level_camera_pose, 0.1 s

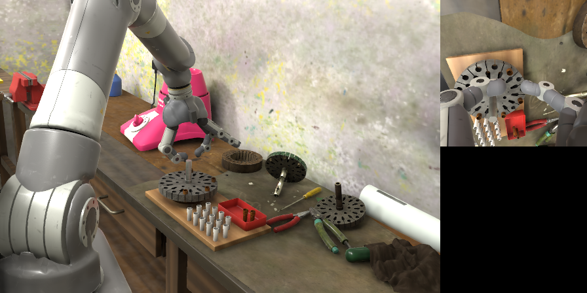R -52 513 1271, 18 98 9, 86 -20 47, 21, tips 0 -23 158, 30 124 157, 0 21 161, -30 123 159. Camera 611, 2 35 94, 100 -5 0
R487628568518598509586480547021t500500500i500500500m500500500r500500500

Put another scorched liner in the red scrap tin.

R487634568518598510586479546021r500503497
